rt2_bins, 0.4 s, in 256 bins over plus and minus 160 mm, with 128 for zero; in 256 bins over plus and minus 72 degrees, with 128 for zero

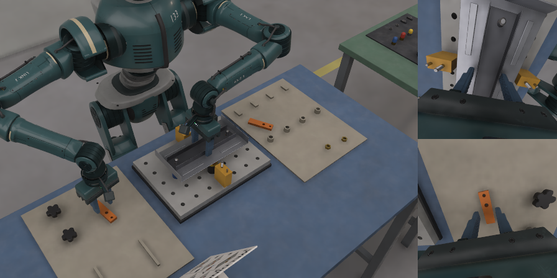R 352 -367 898, 0 1 -100, 17 -99 -1, 35. L 383 -29 956, -1 -1 -100, -100 -1 1, 58. Base. Camera 1122 -622 1971, -53 45 -72, 62 78 3

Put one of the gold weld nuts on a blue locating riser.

0 128 128 128 128 128 128 175 141 157 156 128 128 133 114 128 128 128
